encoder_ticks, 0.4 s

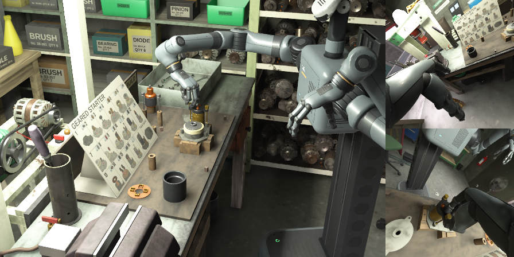R joints 71 58 -55 84 126 -99 -87, 545 -176 965, -2 3 -100, -67 74 4, 15, tips 16 31 123, 25 62 125, 6 62 125, -13 40 67. L joints -40 65 100 140 114 -107 23, 248 423 1176, 0 1 -100, -100 0 0, 96, tips 17 13 122, 29 -106 123, 6 -107 125, -18 -107 121. Torso joints 591. Base. Camera 676 1584 1848, -7 -87 -49, -100 8 -1
2855,2713,1423,3000,3486,916,1056,15,16,31,123,25,62,125,6,62,125,-13,40,67,1598,2790,3190,3635,3340,835,2309,96,17,13,122,29,-106,123,6,-107,125,-18,-107,121,591,0,0,2048

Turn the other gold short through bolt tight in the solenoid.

2843,2735,1429,3022,3489,953,1101,5,16,37,123,25,59,124,6,59,124,-13,40,66,1598,2791,3191,3636,3341,835,2311,96,17,13,122,29,-106,123,6,-107,125,-18,-107,121,591,0,0,2048
